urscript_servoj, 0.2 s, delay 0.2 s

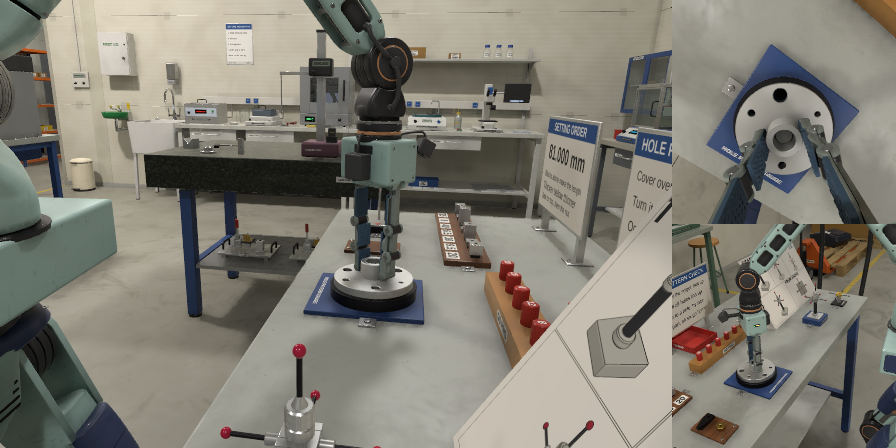R joints -27 34 -2 105 2 41 -21, 470 209 63, 1 0 -100, 70 -72 0, 39. Torso joints 388. Base. Camera 440 -459 301, -4 96 -26, 100 5 2
servoj([-0.4754, 0.5889, -0.0416, 1.8312, 0.0364, 0.7143, -0.3599])
rq_move(183)
set_torso([0.388])
set_base([0.000, 0.000, 0.0000])

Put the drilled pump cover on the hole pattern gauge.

rq_move(163)
